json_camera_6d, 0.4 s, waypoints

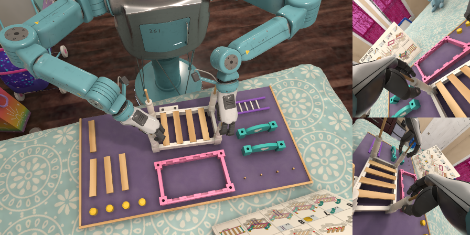R -82 52 772, 3 45 89, 90 37 -22, 31, tips 15 24 124, 24 70 125, 7 70 125. L 151 22 780, 3 45 89, -23 -87 45, 31, tips 15 -24 124, 24 -70 125, 6 -70 125. Base. Camera 876, -3 -45 -89
{"right": {"position": [-0.082, 0.052, 0.772], "rotation": [0.428, -0.815, 0.392, 0.903, 0.368, -0.220], "gripper": 0.031, "thumb": [0.015, 0.024, 0.124], "index": [0.024, 0.070, 0.125], "middle": [0.007, 0.070, 0.125]}, "left": {"position": [0.151, 0.022, 0.780], "rotation": [-0.974, 0.215, -0.077, -0.226, -0.866, 0.445], "gripper": 0.031, "thumb": [0.015, -0.024, 0.124], "index": [0.024, -0.070, 0.125], "middle": [0.006, -0.070, 0.125]}, "base": [0.000, 0.000, 0.000]}

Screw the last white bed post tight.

{"right": {"position": [-0.083, 0.054, 0.772], "rotation": [-0.340, -0.835, 0.433, 0.940, -0.316, 0.128], "gripper": 0.019, "thumb": [0.015, 0.030, 0.124], "index": [0.024, 0.062, 0.125], "middle": [0.007, 0.062, 0.125]}, "left": {"position": [0.150, 0.022, 0.780], "rotation": [-0.528, 0.765, -0.369, -0.849, -0.461, 0.260], "gripper": 0.018, "thumb": [0.015, -0.032, 0.124], "index": [0.024, -0.062, 0.125], "middle": [0.006, -0.061, 0.125]}, "base": [0.000, -0.001, 0.000]}
